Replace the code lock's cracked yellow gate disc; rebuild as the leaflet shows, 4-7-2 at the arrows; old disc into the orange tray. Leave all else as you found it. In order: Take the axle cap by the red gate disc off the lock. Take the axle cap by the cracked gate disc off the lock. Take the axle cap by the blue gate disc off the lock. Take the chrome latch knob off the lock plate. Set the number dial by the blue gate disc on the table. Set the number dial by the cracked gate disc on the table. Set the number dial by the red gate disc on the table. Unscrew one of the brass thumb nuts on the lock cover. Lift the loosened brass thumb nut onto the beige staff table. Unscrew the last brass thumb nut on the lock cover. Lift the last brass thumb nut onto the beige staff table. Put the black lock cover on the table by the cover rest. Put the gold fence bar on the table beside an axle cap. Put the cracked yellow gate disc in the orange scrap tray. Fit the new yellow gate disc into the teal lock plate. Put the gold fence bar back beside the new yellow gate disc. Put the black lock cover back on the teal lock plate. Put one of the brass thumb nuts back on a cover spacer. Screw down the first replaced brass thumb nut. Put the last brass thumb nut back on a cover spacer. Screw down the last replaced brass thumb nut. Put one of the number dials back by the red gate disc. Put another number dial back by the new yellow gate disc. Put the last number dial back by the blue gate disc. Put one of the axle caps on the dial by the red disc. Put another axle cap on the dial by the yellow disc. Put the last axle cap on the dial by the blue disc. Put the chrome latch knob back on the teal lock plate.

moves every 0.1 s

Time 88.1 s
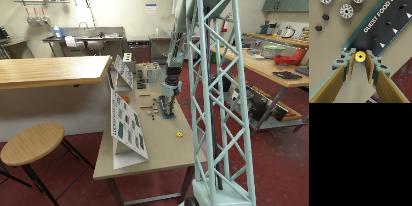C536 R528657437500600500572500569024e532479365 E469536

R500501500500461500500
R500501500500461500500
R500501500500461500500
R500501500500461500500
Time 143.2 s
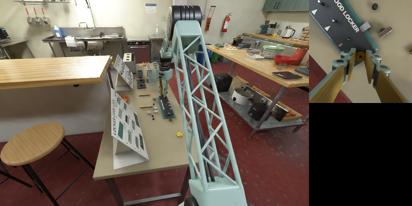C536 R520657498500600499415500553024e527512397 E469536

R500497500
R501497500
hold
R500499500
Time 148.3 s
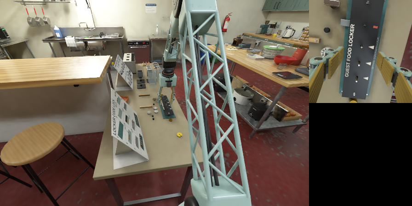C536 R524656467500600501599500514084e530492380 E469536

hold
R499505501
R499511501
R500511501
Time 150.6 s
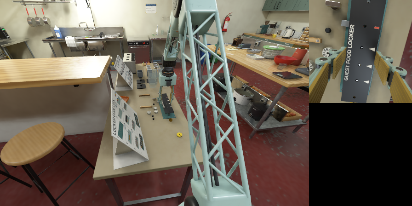C536 R524653467500600501599500514071e530491378 E469536

R482476508
R465486516
R454495522
R450499523
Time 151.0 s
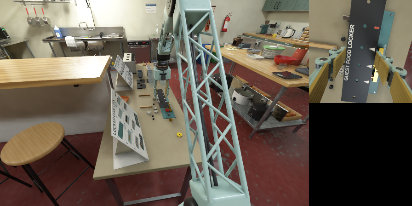C536 R511645474501600499599500514071e523492379 E469536

R450501524
R451501523
R451505523
R453512522
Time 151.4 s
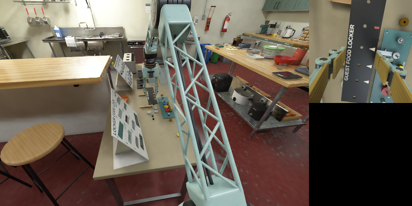C536 R489646484501600499599499514071e510501386 E469536

R464524517
R476534512
R488534506
R497527501
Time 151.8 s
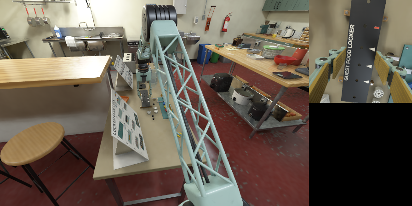C536 R478659489501600498599499514071e503513393 E469536

R501516500
R502509500
hold
hold
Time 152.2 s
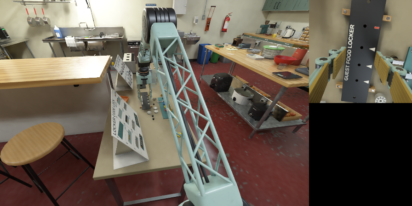C536 R478663489500600500599500514071e503514394 E469536

R500501500
hold
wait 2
R500501500
hold
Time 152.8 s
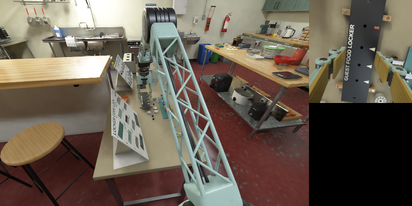C536 R478663489500600500599500514071e503514394 E469536

hold
R500502500500500500513
hold
hold
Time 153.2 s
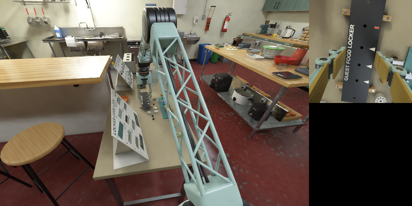C536 R478663489500600500599500514075e503514394 E469536

hold
hold
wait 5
R500499500
hold
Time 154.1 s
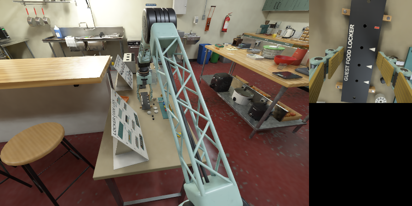C536 R478664489500600500599500514084e503514394 E469536

hold
hold
R500490500
R500478500500501500540
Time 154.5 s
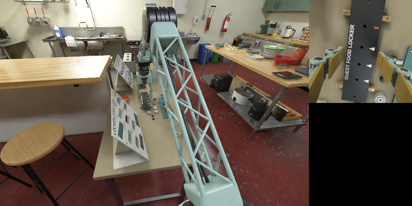C536 R478661489500600500599500514084e503513393 E469536

R502464499500506500540
R507460497500512500540
R523466489500523500540
R538479481499533500534
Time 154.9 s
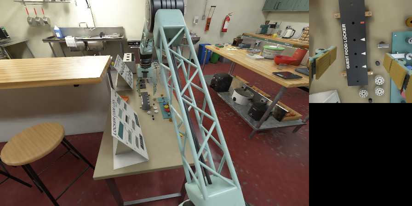C536 R485646486500600501599500487124e507503387 E469536

R547491477499537500500
R549496477499537500500
R549499476499537500500
R549500476498537500500
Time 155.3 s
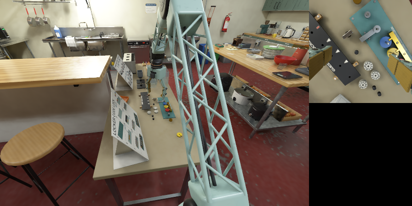C536 R506644475499600502576502435137e519493379 E469536

R549500476498537499500
R550501477498537499500
R549504477499536499500
R545510479499534499500
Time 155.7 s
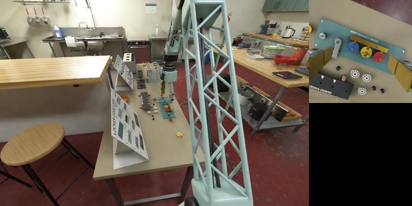C536 R527645465499600502529502404137e531486374 E469536

R528524486498523499500
R511536495498510498500
R500535500
R499523499
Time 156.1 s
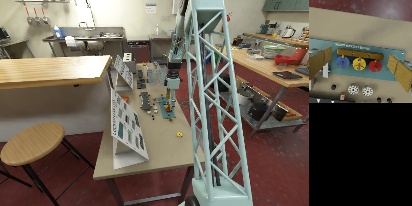C536 R532658463500600500514500401137e535490378 E469536

R500511500
hold
hold
hold
